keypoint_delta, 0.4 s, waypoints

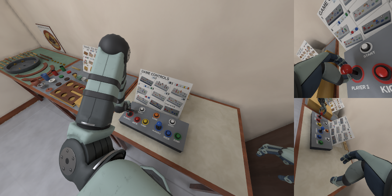R 407 387 44, -1 100 0, -24 0 97, 53, tips 13 6 105, 20 72 105, 5 72 105, -8 34 55. L -135 600 402, 0 100 0, 0 0 -100, 27, tips 14 -20 104, 20 -59 105, 6 -59 105, -8 -34 49. Base. Head 36 49. Camera 1519, 0 76 65, 100 0 0

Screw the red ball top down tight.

R499500500500499500500499500t500500500i500500500m500500500r500500500 L500499502483501518517501479t501477493i498511497m500512496r500499498 B500500500
